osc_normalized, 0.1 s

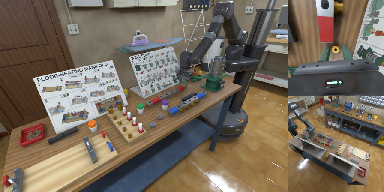R 655 222 794, 0 0 -100, 54 -84 0, 40. Base. Camera 1131 1086 1297, -16 -84 -52, -98 21 -4

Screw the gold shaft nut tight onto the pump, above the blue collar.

[0.000, 0.002, -0.001, 0.000, 0.000, 0.000, 1.00, 0.000, 0.000, 0.000]
